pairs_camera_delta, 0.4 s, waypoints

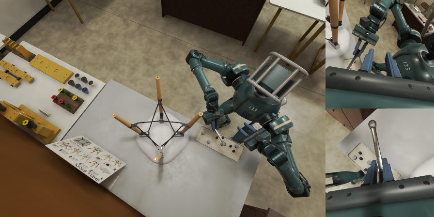R 322 120 1080, 23 90 36, -94 31 -17, 14. L 408 93 898, -33 -55 77, 85 -53 -1, 28. Base. Camera 2003, -6 -40 -91

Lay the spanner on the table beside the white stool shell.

R: position x=-56 y=+116 z=+63 rotation rx=+1.4 ry=+9.0 rz=+24.0 grip=-13 | L: position x=+0 y=+0 z=+0 | base forward=+0 left=+0 turn_left=+0.0
